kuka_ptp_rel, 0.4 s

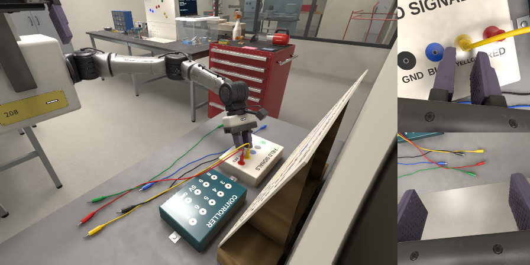R joints 124 14 -81 81 -83 102 -111, 521 -11 430, 42 0 -91, 0 -100 0, 94. L joints 88 48 -91 63 96 -57 -11, 714 399 77, 46 -21 -86, -42 -91 0, 20. Torso joints 254. Camera 961 -95 481, -56 62 -55, 75 67 0

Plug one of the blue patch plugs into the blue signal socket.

R: PTP_REL {A1 -0.06, A2 0.08, A3 -0.04, A4 0.13, A5 -0.06, A6 -0.05, A7 0.01}
L: PTP_REL {A1 6.78, A2 2.58, A3 -1.49, A4 0.72, A5 3.55, A6 -13.75, A7 -7.86}
L: GRIP(44.3)
SET_torso({t1 1.0})
